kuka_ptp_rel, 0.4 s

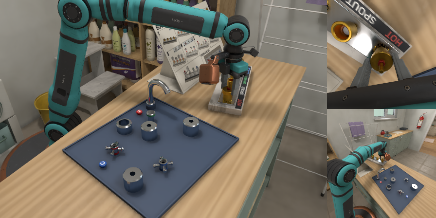R joints 11 14 86 0 80 136, 787 -136 81, 0 0 -100, 55 -83 0, 45. Base. Camera 567 -1078 652, -2 82 -58, 100 2 -1

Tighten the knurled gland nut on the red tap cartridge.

PTP_REL {A1 -0.03, A2 0.06, A3 -0.01, A4 -0.10, A5 0.01, A6 -0.06}
GRIP(56.6)
